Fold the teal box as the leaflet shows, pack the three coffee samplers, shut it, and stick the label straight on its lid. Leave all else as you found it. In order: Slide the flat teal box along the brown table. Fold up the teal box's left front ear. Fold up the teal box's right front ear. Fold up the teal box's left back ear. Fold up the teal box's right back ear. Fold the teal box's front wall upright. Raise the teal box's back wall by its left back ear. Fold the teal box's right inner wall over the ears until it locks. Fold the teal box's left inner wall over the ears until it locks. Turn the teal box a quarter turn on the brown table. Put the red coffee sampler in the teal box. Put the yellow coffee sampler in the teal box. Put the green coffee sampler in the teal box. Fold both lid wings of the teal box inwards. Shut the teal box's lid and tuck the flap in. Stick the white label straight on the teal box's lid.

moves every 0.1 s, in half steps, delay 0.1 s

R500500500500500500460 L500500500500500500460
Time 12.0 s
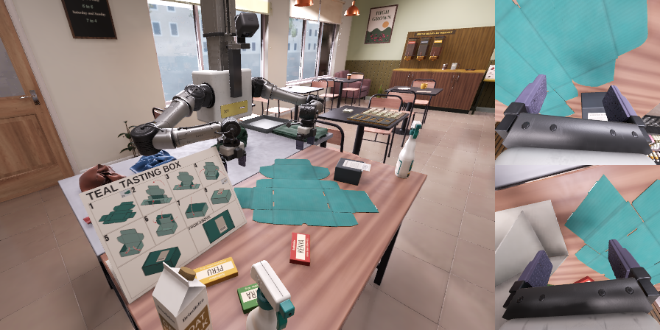C526 R484611471500600500571500570094e403572466 L576612534500600500571500570094e605573611

R504498504500500500460 L501500508500508500460
R507496511500500500460 L503500520500520500460
R516492523500498500500 L507500545500542500460
R526486534500494500460 L509500571500566500460
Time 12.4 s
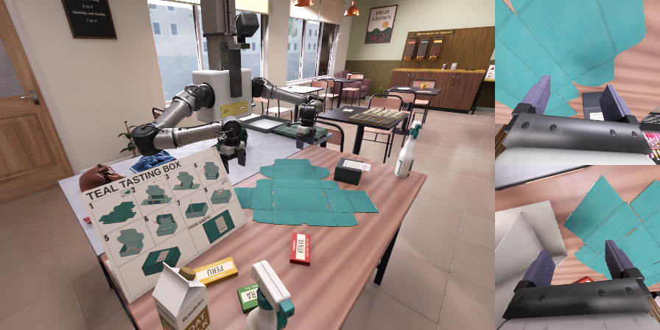C526 R486610473500600500571500571075e405573465 L577612538500600500580500559073e606572615

R531478544500486500460 L514500589500586500460
R530474550500480500460 L513500597500594500460
R525474546500480500460 L512500587500586500460
R519478536500482500460 L509500571502570500460
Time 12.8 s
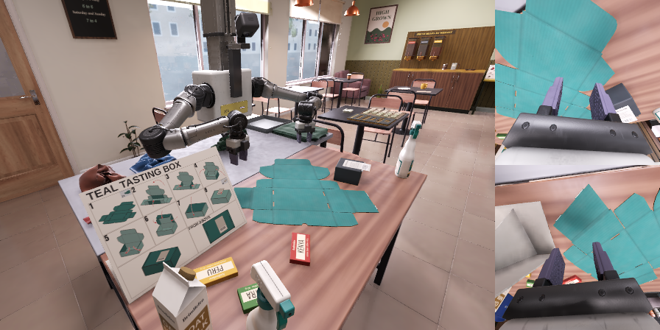C526 R491606482500600500563500578044e412575464 L579612555500600499600500509042e608570629

R513486521500488500461 L505500544502544500462
L503500518500520500500
hold
hold
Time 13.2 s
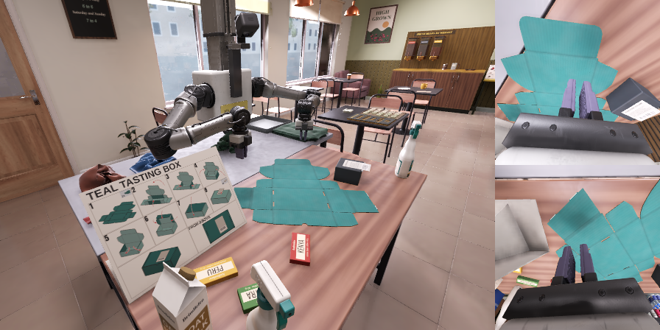C526 R493603486500600500558500582008e417575463 L580612563500600499598500482006e608568639

L500500500
R500498500 L500498500e502490500
R500490500e500488500 L500490500e502482498
R500478500e500476500 L500478500e500474498
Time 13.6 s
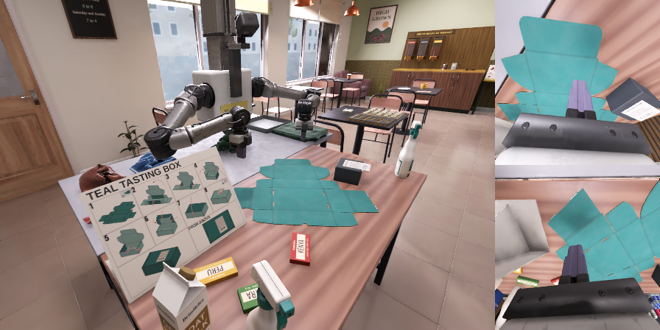C526 R493603485500600500558500582000e417575463 L580612563500600500598500482000e609568639

R500466500e500464500 L500466500e500466500
R500456500e500456500 L500456500e500458498
R500446500e502452498 L500446500e500454498
R500448500e502454498 L500448498e500454498
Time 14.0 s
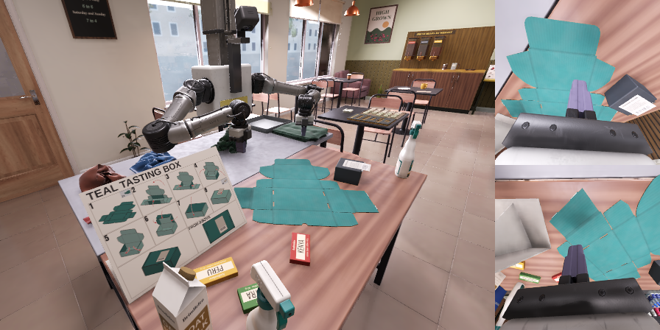C526 R493595486500600500558500582000e417569463 L580604563500600500598500483000e609561639

R500454500e502458500 L500454498e500456498
R500458500e500458500 L500458500e500458498
R500460500e500458500 L500460502e500460500
R500462498e500460500 L500462500e500460500
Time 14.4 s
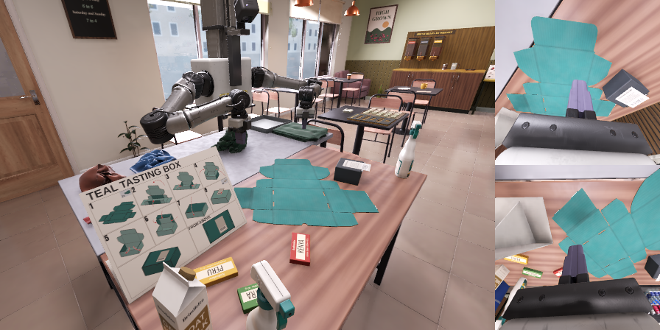C526 R493585486500600500558500582000e417560463 L580594563500600500598500483000e609552639

R500460500e500460500 L500460500e500460500
R500458500e500460500 L500458500e500460500
R500458500e502460500 L500460500e500460500
R500462500e500462500 L500462500e500460500
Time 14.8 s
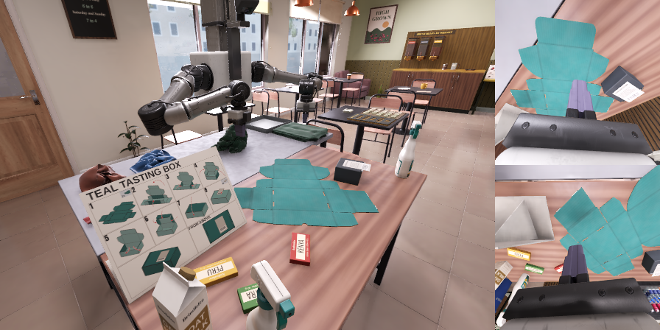C526 R493577485500600500558500582000e417551462 L580586563500600500598500483000e609543639

R500462500e500462500 L500462500e500462500
R500462500e500462500 L500462500e500462500
R500462500e500462500 L500462500e500462500
R500464500e500462500 L500464500e500462500
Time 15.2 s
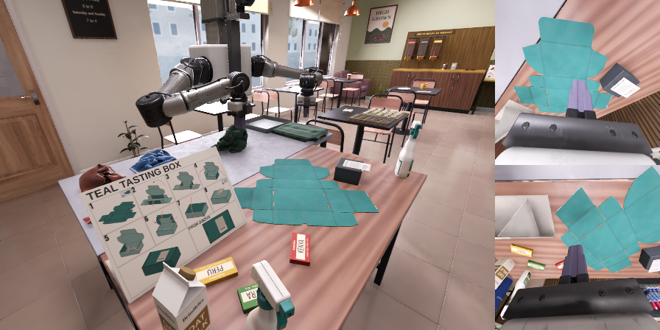C526 R493568485500600500558500582000e417541462 L580577563500600500598500483000e609534639

R500466500e500462500 L500464500e500464500
R500464500e500464500 L500464500e500464500
R500462500e500464500 L500464500e500464500
R500464500e500464502 L500464500e500464500
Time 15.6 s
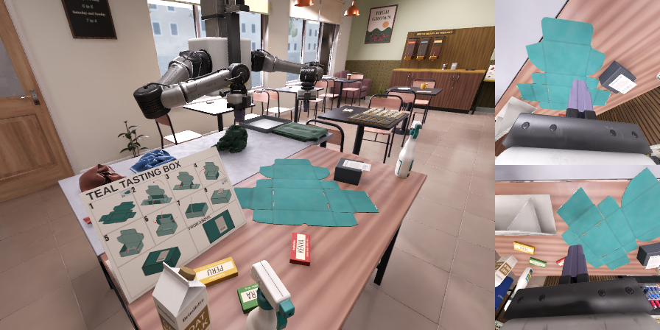C526 R493561485500600500558500582000e417534462 L580570563500600500598500483000e609526639

R500462500e500460502 L500462500e500462500
R500460500e500458500 L500460500e500458500
R500464500e500460500 L500464500e500460500
R500476500e498468502 L500474500e498468500
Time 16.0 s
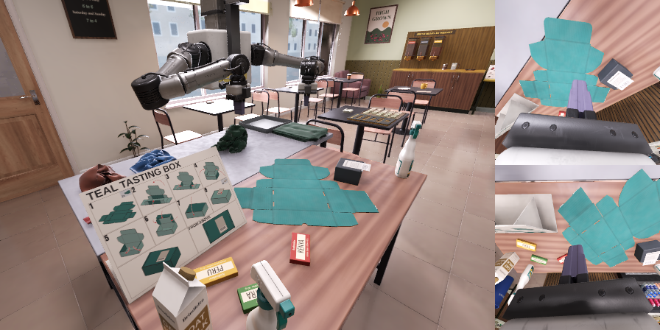C526 R493554485500600500558500582000e417528463 L580563563500600500598500483000e609520639

R500488500e498482502 L500486500e498482500
L500496500
hold
hold
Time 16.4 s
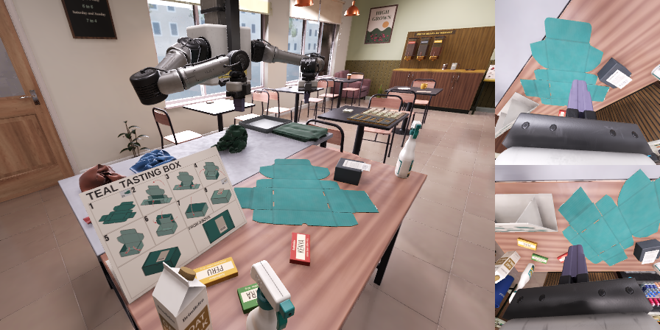C526 R493552485500600500558500582000e417524463 L580561563500600500598500483000e609516639

hold
R500498500
B501500498
B503500493
B507500485
B510500477
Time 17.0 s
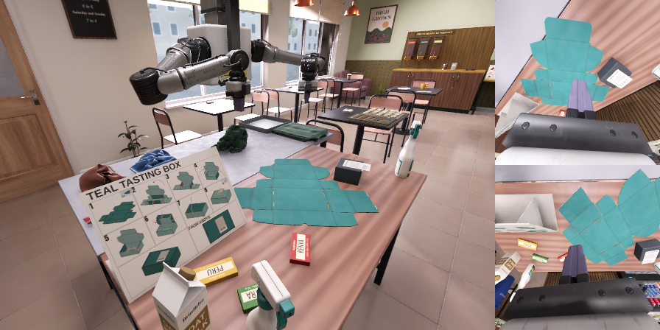C526 R493552485500600500558500581000e416523463 L580561562500600500598500482000e609516638

B514500470
B518501463
B522502456
B525502449
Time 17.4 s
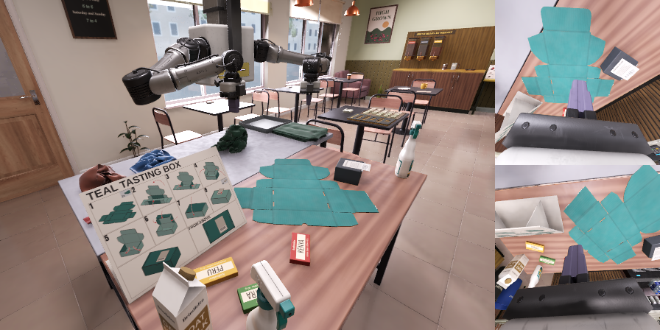C526 R486552479500600500566500575000e407523464 L580561547500600500596500473000e618516617

B528503442
B532505436
B536507432
B539510427
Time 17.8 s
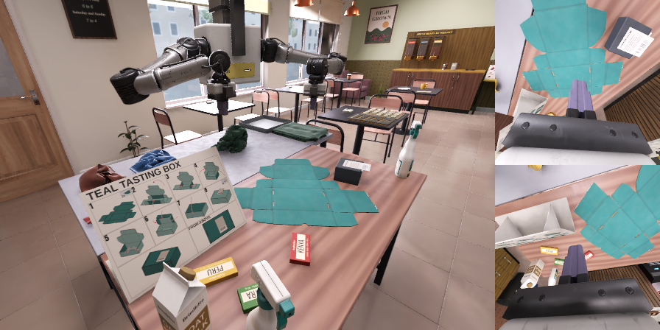C526 R476552471500600500576500565000e397523467 L580561524500600500591500459000e626516592

B541513423
B543516419
B545519416
B546522413
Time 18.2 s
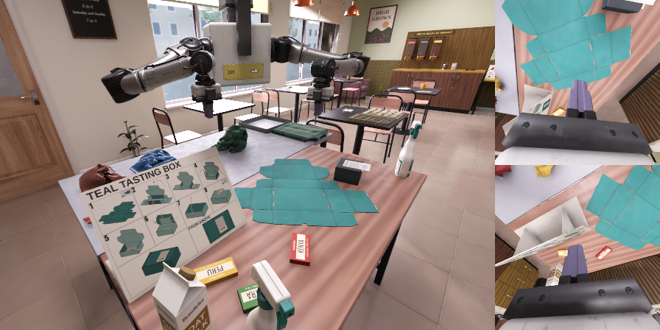C526 R464552462500600500588500547000e385523476 L576561492500600500580500440000e636516548

B545526412
B544530411
B543532411
B541534411
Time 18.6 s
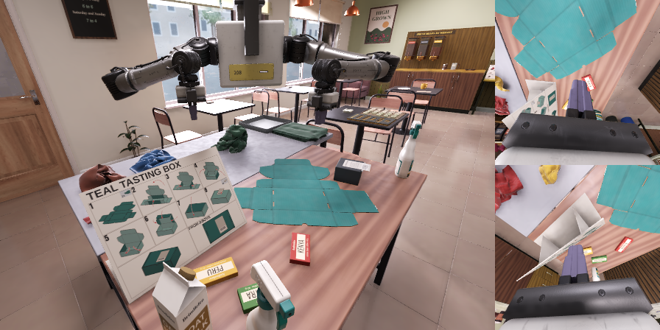C526 R452552458500600500597500524000e379523490 L568560459500600500563500422000e640516498

B537537411
B534538413
B530538415
B526538418
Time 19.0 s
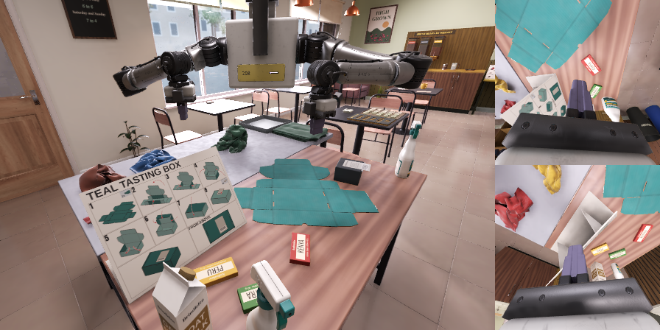C526 R443552460500600500600500499000e381523509 L556561432500600500542500409000e635516452

B523537422
B519536427
L498498498500500500500 B515534431
B512531436
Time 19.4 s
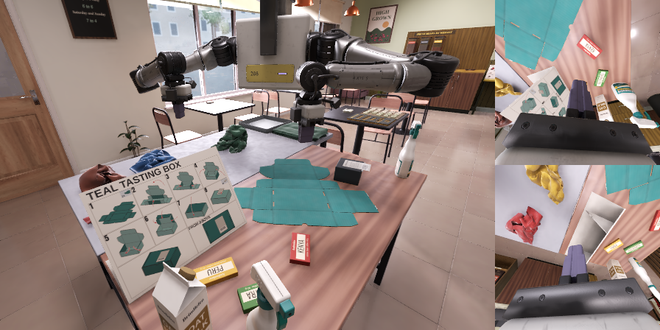C526 R438551466500600500597500477000e389523529 L542560414500600500520500402000e624516416

B510528442
L500500500 B508525448
B506521454
B503517461
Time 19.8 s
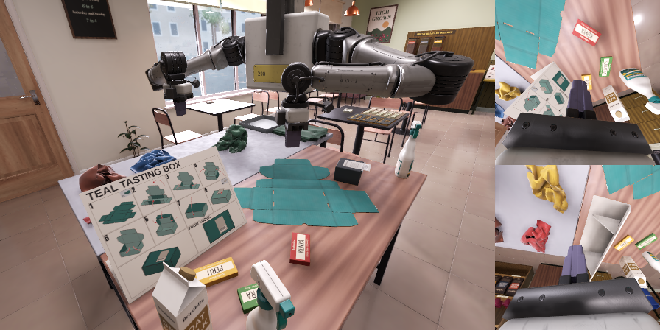C526 R437552475500600500592500460000e399523545 L531560406500600500503500400000e612516394

B502514469
B502511477
B501507484
B500504491
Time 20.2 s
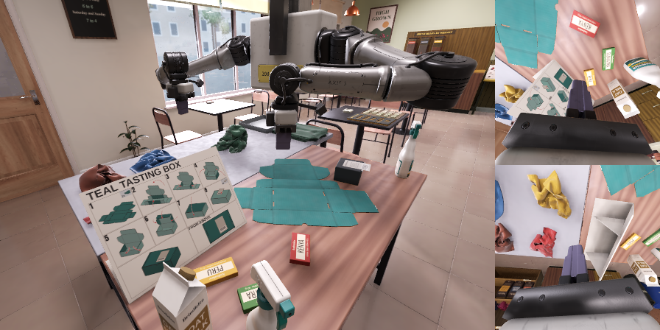C526 R438552481500600500588500452000e407523554 L525560403500600500494500400000e604516383

hold
hold
hold
hold
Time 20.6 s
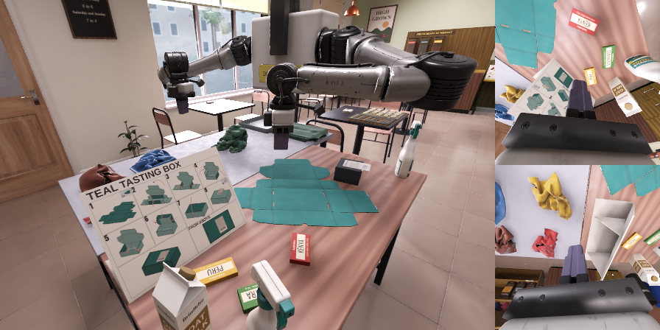C526 R438552482500600500587500451000e408523556 L523560403500600500492500400000e603516382

hold
R515504493498498500500 L506508504500506500500
R531510486498496498500 L515520509500512500500
R560518474496494496500e499506460 L529538518500522500500
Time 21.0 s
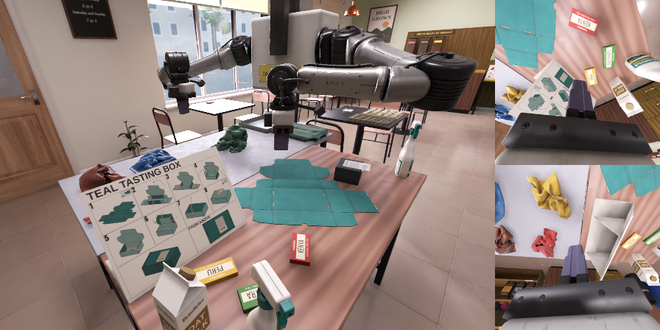C526 R440552481500600499587500451000e408524555 L524561403500600500490500401000e603516382

R581524464494492494500e502512442 L538552525500532500500
R600528455491490491500e512530425 L546564531500540500500
R610534452491488491500 L552570534500542500500
R612534452491488491500 L554572534500544500500
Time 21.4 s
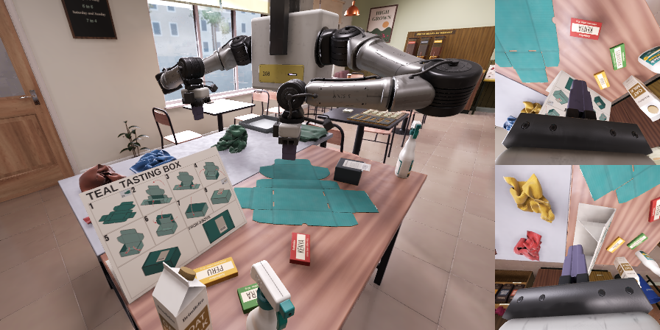C526 R457557473505600495590493457000e409528544 L532572409500600500467500406000e609519384

R612536452490488493500 L552572534500544500500
R606542456492490495500 L552570534500544500500
R603554459496488498500 L554572536500544500500
R599564463498488500500 L554572536500544500500
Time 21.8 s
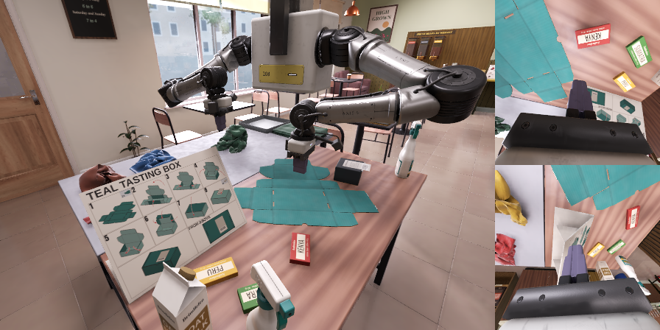C526 R479565464509599490593488465000e417539526 L543587416500600500440500420000e617524388

R595574467500488502500 L552570534500544500500
R592580471502488504500 L552570534500544500500
R590582470504488504500 L552570534500544500500
R588582470504488506500 L552572534500544500500
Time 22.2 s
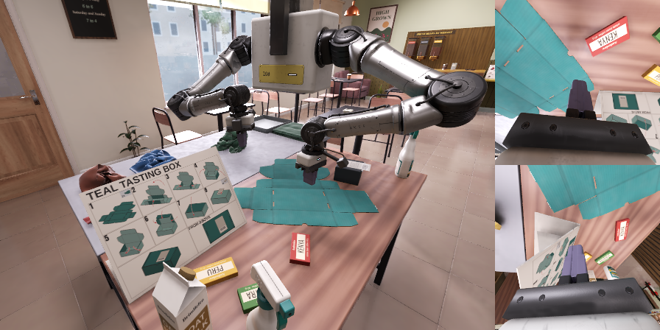C526 R498581458508599492596490473000e429550511 L553602423500600500418500443000e623528392

R586584470504488506500e572536447 L552572534500544500500e513516513
R578590474504488504500 L552570534500542500500
R566596473504488504500 L552570536500544500500
R556606476504490504500 L552572536500544500500
